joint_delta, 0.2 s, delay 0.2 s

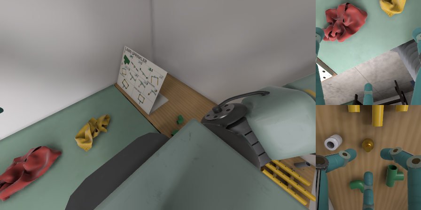R joints 33 139 -129 128 -98 8 96, -126 -516 90, -5 0 -100, 50 87 -3, 46, tips 0 -31 146, 27 15 146, -27 16 147. L joints 118 43 -94 93 -116 130 -86, 485 253 368, 0 0 -100, 0 -100 0, 142, tips 0 82 147, 71 -41 147, -71 -41 147. Torso joints 373. Base. Head -41 53. Camera 78 -50 599, 45 -40 -80, -66 -75 0

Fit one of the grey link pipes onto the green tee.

R503501496500496498502501t500499500i500500500m500500500 L500503501505500500502500 B496503500
